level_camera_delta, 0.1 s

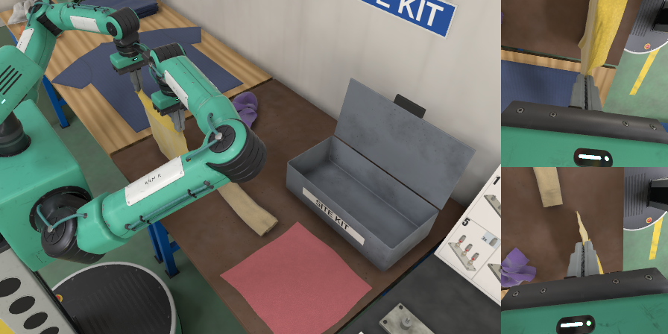R -215 757 906, -1 100 -2, -79 -2 -61, 2. L -366 756 1101, 0 100 0, -79 0 -61, 2. Base. Camera 1012, -1 71 70, 100 2 0

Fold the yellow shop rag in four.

R514510512500500500498 L515510511500500500498 B500500500
